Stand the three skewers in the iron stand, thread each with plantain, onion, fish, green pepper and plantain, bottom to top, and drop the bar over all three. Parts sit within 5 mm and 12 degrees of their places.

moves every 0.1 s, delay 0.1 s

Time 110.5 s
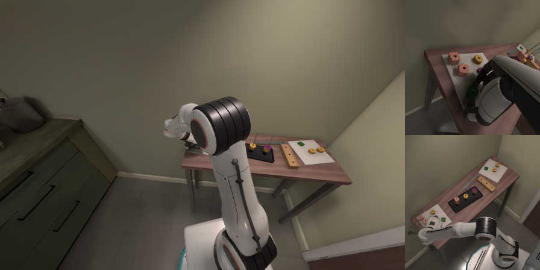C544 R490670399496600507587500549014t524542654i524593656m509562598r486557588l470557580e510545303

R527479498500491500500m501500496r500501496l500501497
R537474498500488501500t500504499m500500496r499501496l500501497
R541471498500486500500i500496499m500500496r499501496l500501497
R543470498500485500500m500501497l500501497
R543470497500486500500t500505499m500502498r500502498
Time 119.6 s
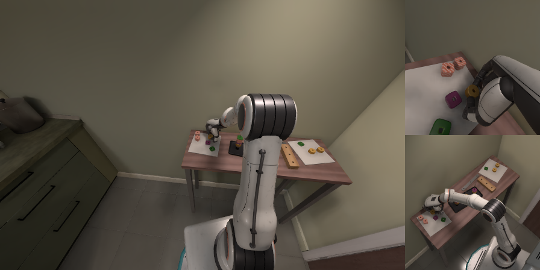C544 R516668421493600497461500592015t524541654i525594656m509562595r486558586l470557577e535545310

R515473490500506500500m500501496r499501496l500501497
R522466487500509500500
R526463485500511500500m500502498r500502498l500501498
R527463484500511500500
R530464483499512500500
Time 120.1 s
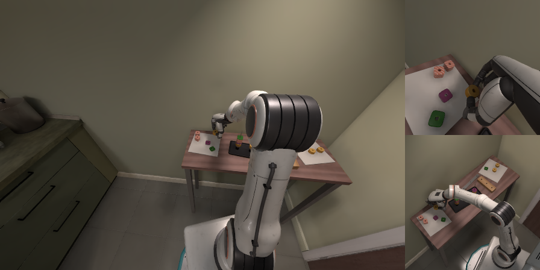C544 R525653416492600499473499596016t524541654i524594656m509563590r486559580l469559573e536539297

R531466481499512500500
R533467480499513499500
R533469480499514499500
R535470480499514499500
R536473479498514499500
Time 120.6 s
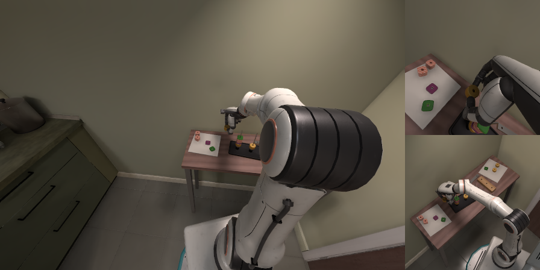C544 R541635407491600501497498600016t524541654i524594656m509564589r486560580l469559572e535534278

R536476479498514499500
R530485482499512499500
R522494487499509499500
R512499493499505499500
R504500498499502499500
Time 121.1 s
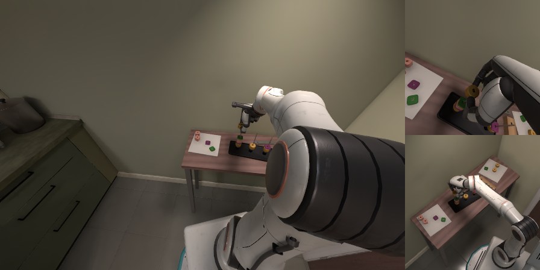C544 R558625397491600503520499598016t524541654i524594656m509564589r486560580l469559572e533533267

hold
hold
hold
hold
R500500499
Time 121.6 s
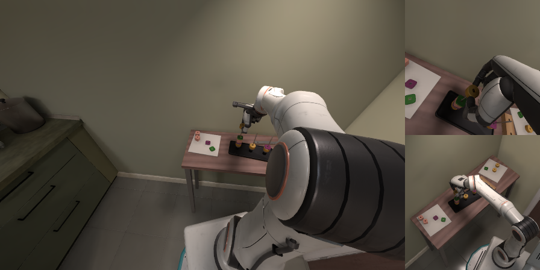C544 R559625397492600502522500598016t524541654i524594656m509564589r486560580l469559572e533533267

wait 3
R501504499
R501508498
R501510498
R500509499
R500509500
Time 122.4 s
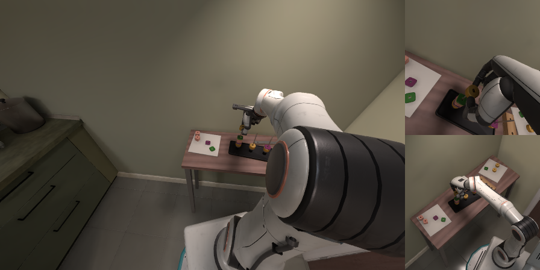C544 R559628396492600502522500598016t524541654i524594656m509564589r486560580l469559572e533533267

R500510500
R500515499
R500523499
R500526499
R500525499
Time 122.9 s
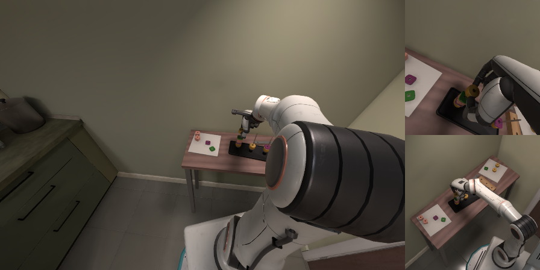C543 R559635396492600502522500598016t524541653i524593655m509564589r486560580l469559572e534533270

R500518499
R500512499
R500506499
hold
hold
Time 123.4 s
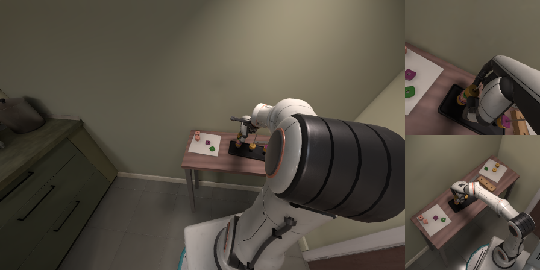C544 R559643396492600502522500598016t524541653i524594655m509564589r486560580l469559572e535534273

hold
R500500499t500502500i500498500
Rt500500499i500499500
R500500500t500499500i500501500
Rt500498500i500502500
R500499499t500498500i500502500
R500497499t500497500i500503500
R499488500t499497500
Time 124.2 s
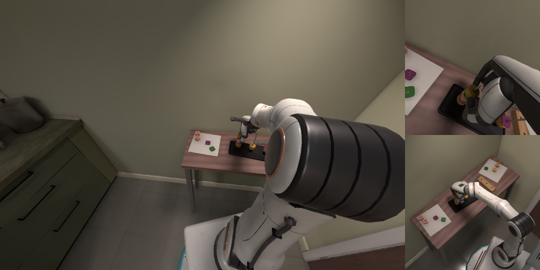C544 R559643396492600502522500598019t524539653i524596656m509564589r486560580l469559572e535534273

R497478501t500497501m500499502r500499502l500499502
R490468502t500497501m500499508r500496504
R481466504i499501501m500497510r500498508l501497507
R469479507499501498500m500499510r500499506l501498505
R460499510m500500507r500500504l502497505
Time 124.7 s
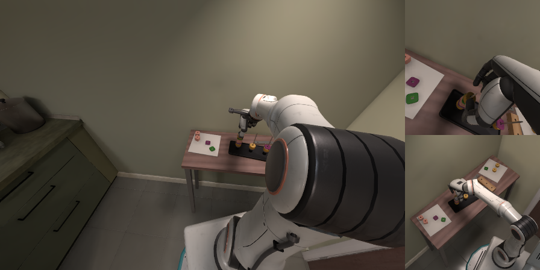C544 R555631397492600503522499598024t524535654i524598656m509562597r486557585l469557576e533533268

R456514511499501498500m499501505r500500503l501498504
R459523510500501498500r500500503
R461530509500501498500r500500503l500500502
R463532509500501499500m500500501r500500503l500501502
R465533508500501499500
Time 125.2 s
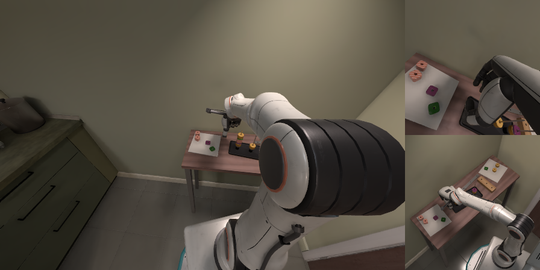C544 R533638403497600501524500597025t524534654i523599657m508562605r486557591l470554582e533534274

R467534508l500501502
R469535507500501499500r500500501
R471535506
R476530505
R485521504501500500500
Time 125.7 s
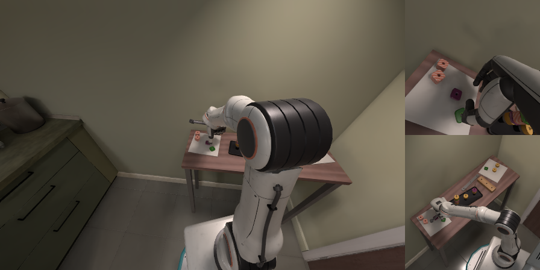C544 R516657407500600499526500597025t524534654i523599657m508562605r486557594l470556585e528536289

R493511501
hold
R501499499
hold
hold
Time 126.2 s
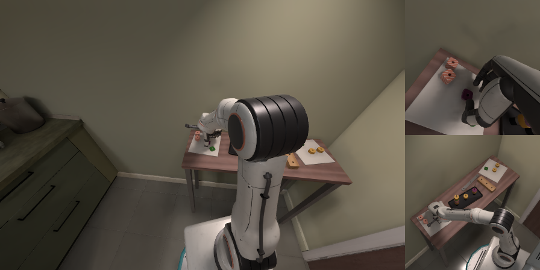C544 R511663408500600500526500597025t524534654i523599657m508562605r486557594l470556585e526538293

hold
hold
R502499499
hold
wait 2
R500508499
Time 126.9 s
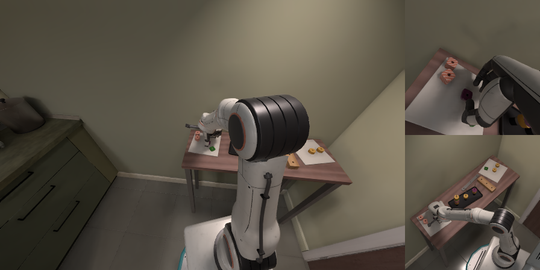C544 R512663408500600500526500597025t524534654i523599657m508562605r486557594l470556585e527538293

R500516499
R500517499
R500511500
hold
R501501499
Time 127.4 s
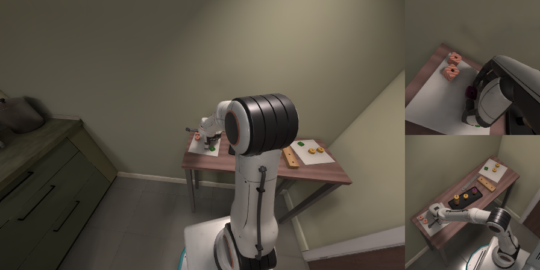C544 R511670408500600500526500597025t524534654i524599656m508562605r486557594l470556585e526539297

hold
Ri500501500
Rt500504500i500497500
Rt501509500i501491500
Rt500501500i500499500
Rt500502499i500498499m500500498r500500498l501500498
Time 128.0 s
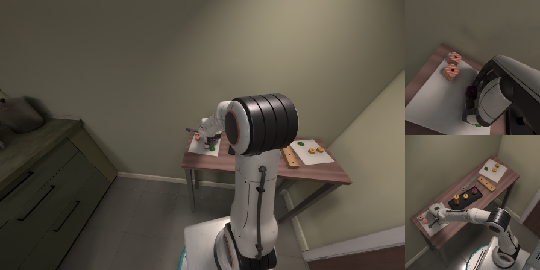C544 R511670408500600500526500597019t524538654i524595656m509562605r486557594l470556585e526539297

Rt500504498i501497498m500500495r500500496l501501496
Rr500500496
R500499499m500500495r500500496l501501496
Rt500503500i500497500m500500496r500500496l501501497
R501498499m500500496r500500496l500501497
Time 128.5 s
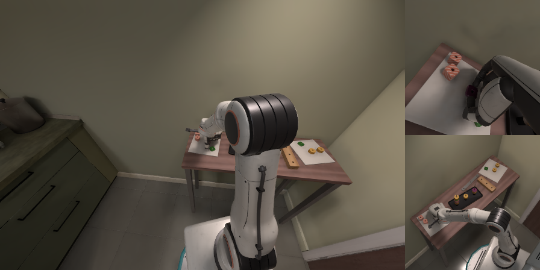C544 R511670408500600500526500597015t524541653i525593655m509562600r486557589l470557580e526539297

R502492499t500503499i500496499m501500496r499501496l500500497
R504485499t501504499m501500496r499501496l500501497
R512474497500501500500i501496499m500500496r500501496l500501497
R521466494t500504499m500500496r500501497l500501497
R527460492m500501497r500501497l500501497
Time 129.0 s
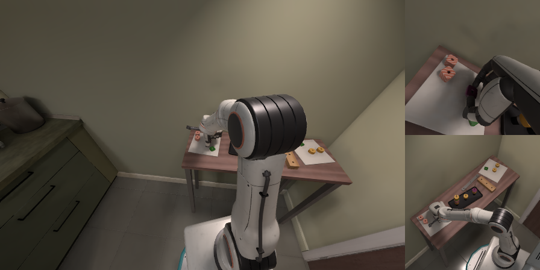C544 R514664408500600500526500596014t525542654i524592656m509562593r486558583l469558575e527538293

R531459491499501500500t500505499i500496499m500502498r499502498
R535458491
R537459490
R539462489500501500500i501495498r500502499
R541465489
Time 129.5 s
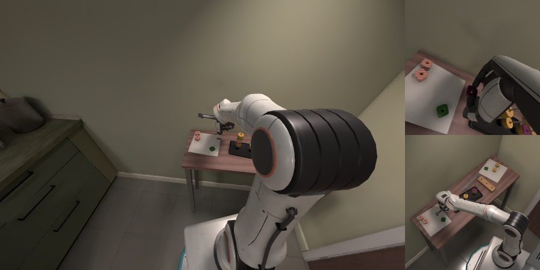C544 R531642403500600500527500596014t524543654i524592656m509564589r486560580l469559572e532534276

R544468489499501499500
R546472488499502499500
R548479488
R550485487
R552492487499501499500
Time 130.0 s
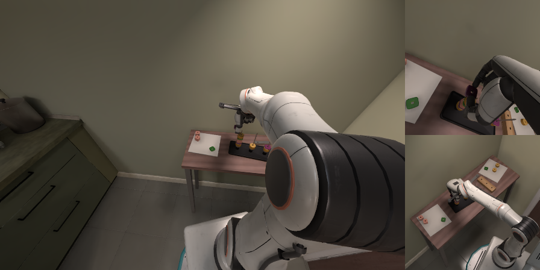C544 R555627397500600501530499595014t524543654i525592656m509564589r486561579l469559572e533533266

R551497487500502499500
R543503489
R532505491499501499500
R517505495
hold
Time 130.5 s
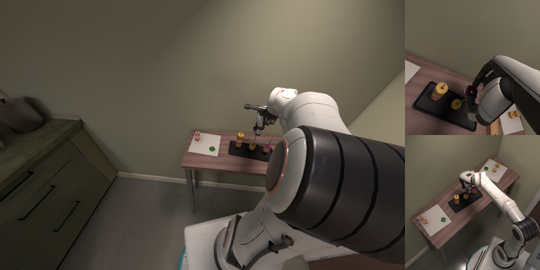C544 R578626391500600500531500595014t524543654i525592656m509564589r486561579l469559572e533533267

hold
hold
hold
hold
hold
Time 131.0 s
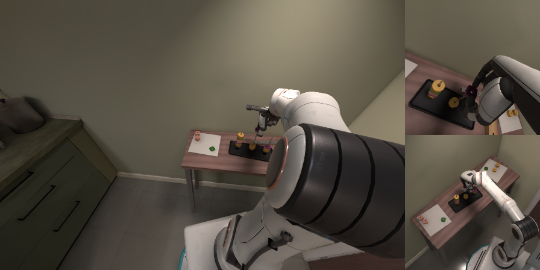C544 R580626391501600500532500595014t524543654i525592656m509564589r486561579l469559572e533533267

R499500500
hold
hold
hold
R500503499497499501500
R501507499495497502500
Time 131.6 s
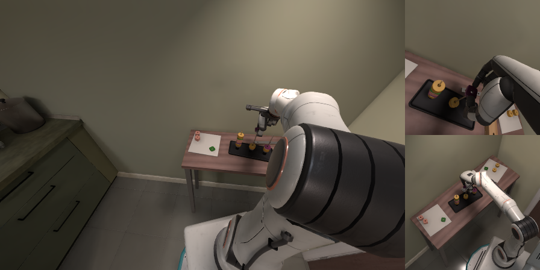C544 R580627391501600499532501595014t524543654i525592656m509564589r486561579l469559572e533533267

R501509500496498502500
R500509500
R500509499
R500509499
R500506499
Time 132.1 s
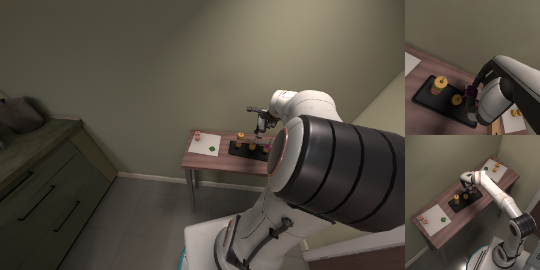C544 R580631391498600494529506595014t524543654i525591655m509564589r486561579l469559572e535534272

hold
hold
hold
R500515499
R500530499
R500538499t500505498i500496500
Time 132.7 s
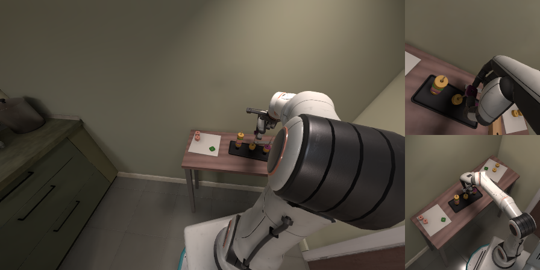C543 R580634391499600495529506595014t524543654i525591655m509564589r486561579l469559572e536534273

R500538499
R499538499
R499535499
R499526499
R500514499
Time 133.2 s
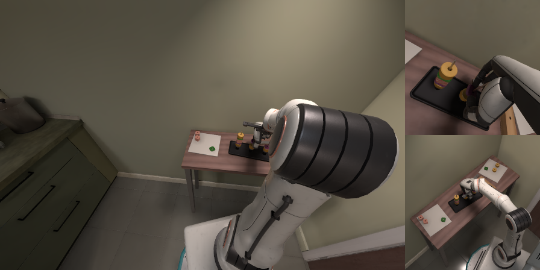C544 R580653391498600494529506595013t524543653i524592656m509564589r486561579l469559572e539535280

hold
hold
hold
Rt500502499i500498499
R500501499t500500499i500499500
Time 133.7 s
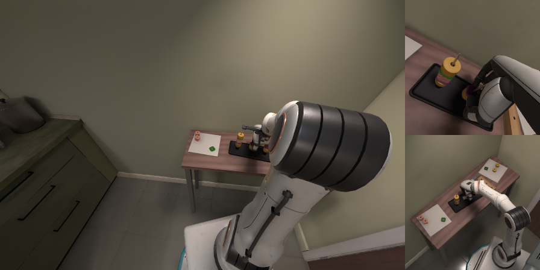C544 R580656391498600495530506595014t524543653i524592656m509564589r486561579l469559572e540535281

Rt500499500i500501500
Rt500499500i500502500
R500500499t500498500i500503500
R500498499t500497500i500503500
R500488500t499494501i499505500m500499506r500498505l501498505
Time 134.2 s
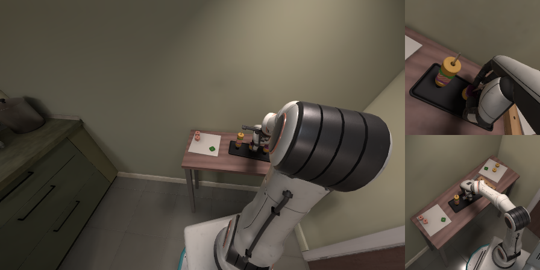C544 R580656390498600494529506595018t524540653i524594656m509564589r486561579l469559572e539535281

R500476500i499503500m500499508l500498505
R500462500t500497501m500500508r500497509l501497508
R499453499m500500508r500498507l500499505
R494449499500501500500m500499507r500500505l500500504
R486452498500504500500m500499505r500500503l501500502
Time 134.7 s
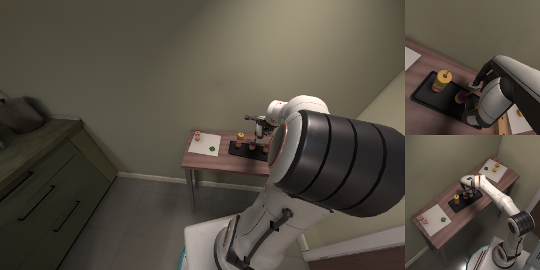C544 R579638391499600495530505595024t523535654i524598656m509563601r486557590l469556581e536534274

R473463498501509501500r500500503l501500502
R460474498502513501500m500500501l501500502
R455489499501515501500r500500502l500500502
R455498502502515501500l500499501
R456506505502515501500
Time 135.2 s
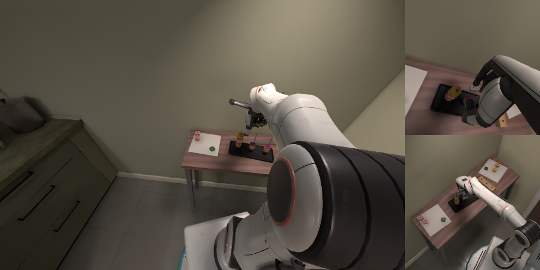C543 R562624390497600499549503587024t524535655i524598656m509562605r486558593l469556584e532534262

R454511507502516502500
R453515510502517502500
R454517512502517502500
R455519516502517502500
R457521518502516502500
